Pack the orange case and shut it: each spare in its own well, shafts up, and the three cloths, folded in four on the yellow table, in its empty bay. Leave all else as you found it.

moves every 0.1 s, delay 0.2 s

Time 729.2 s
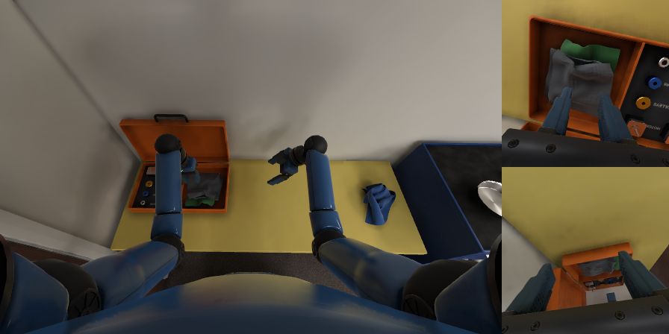C557 R523686364442581505493501400090e560647282 L443690357511599500401511500039e449648279 E500557

B494450501
R500499500 B494449501
B494451500
B494455500
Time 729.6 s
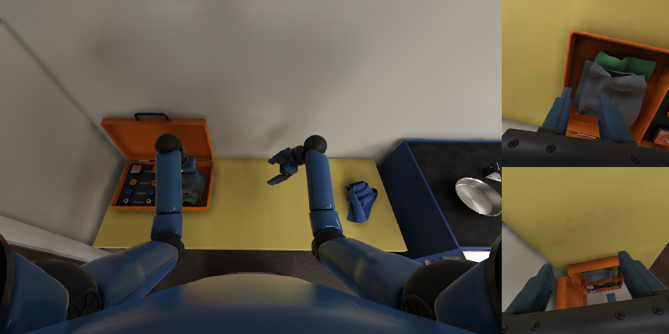C557 R522686364442581504493501400090e556647282 L442689357510599500401510500039e444648280 E500557

B495461501
B496469500
B497479500
B499490500
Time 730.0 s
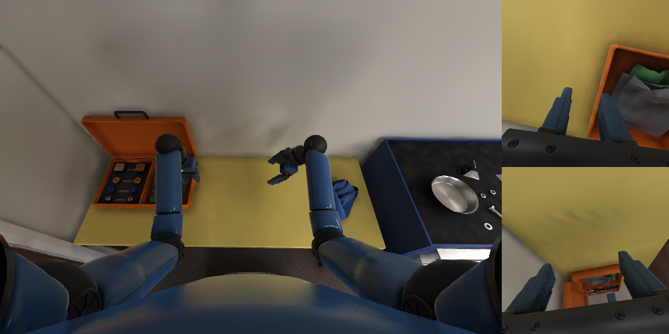C557 R522686364442581504493500400090e555647282 L442689357510600500400510500039e444648279 E500557

hold
hold
hold
hold
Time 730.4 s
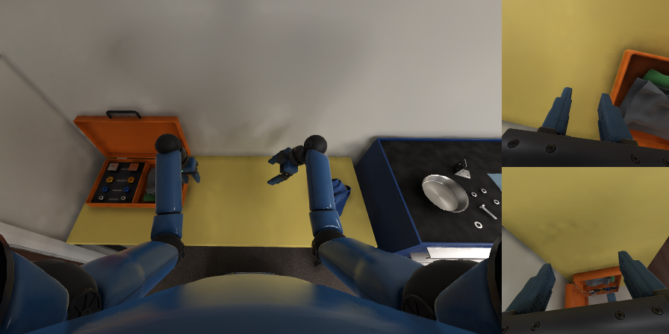C557 R521686365442581505493501400090e555647283 L441689357510600500400510500039e443648280 E500557

hold
hold
hold
hold
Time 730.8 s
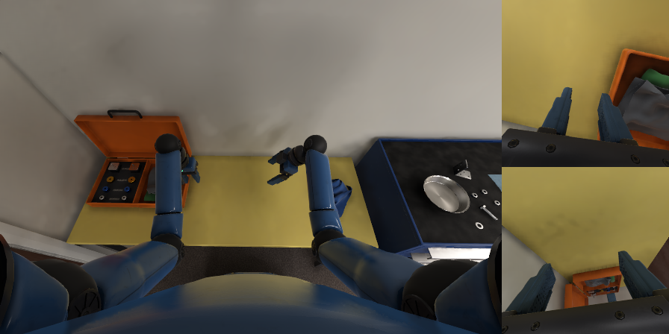C557 R522686364442582504493500400090e557647282 L442690357510599500401510500039e446648279 E500557

hold
hold
hold
hold
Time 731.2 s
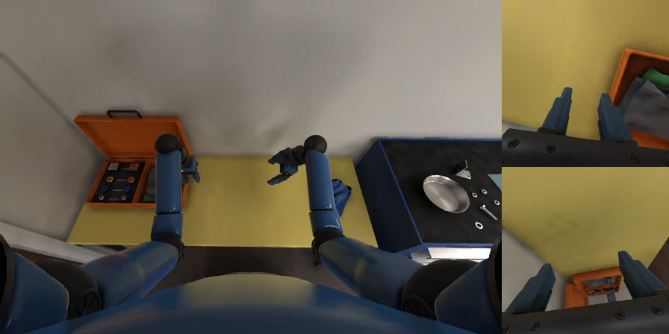C557 R522686364442581504493500400090e556647282 L442690357510599500401510500039e445648279 E500557

hold
R501500499
R504501498499502499500 L500500499500499500500
R508502495498505498495 L500500498500497500500
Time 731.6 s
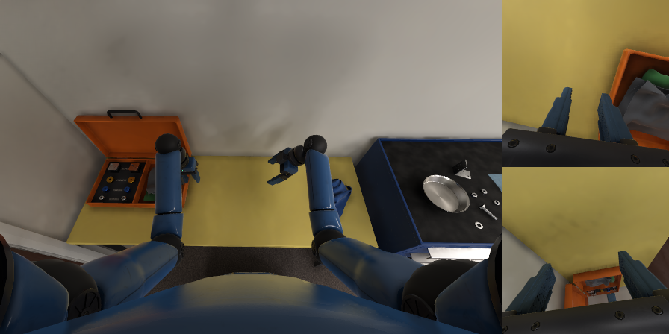C557 R522686364442581504493500400090e556647282 L442690357510599500401510500039e445648279 E500557

R513502492498508497500 L500501497500495501500
R518503490497510496490 L501501496500494501500
R523505488496512495500 L502500495499493501500
R526505487496514494495 L501501494499492501503
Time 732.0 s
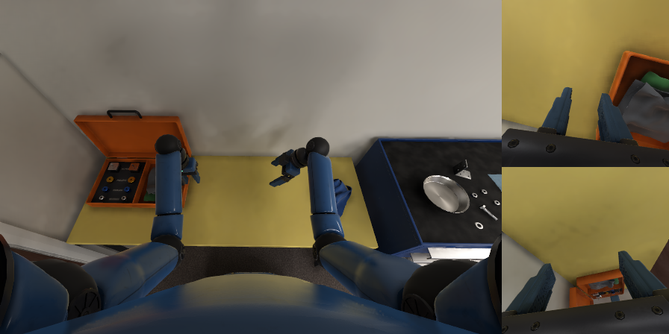C557 R525686363444583506488499401090e557648279 L442690357510600501401510496039e445648278 E500557

R526506486495515494500 L501502494500491501500
R526506485495515494495 L501501494500491501500
R527506485495515494500 L500501494499491501500
R528506485495515494495 L500501494499491502500
